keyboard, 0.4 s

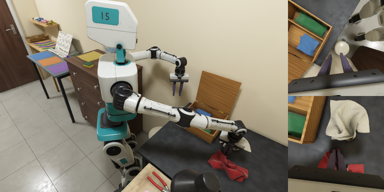R 506 869 622, 9 99 13, 82 0 -57, 6. L 247 700 1018, 0 100 0, -100 0 5, 35. Base. Camera 883, 0 58 82, 100 0 0

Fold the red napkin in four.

R> f1 x3
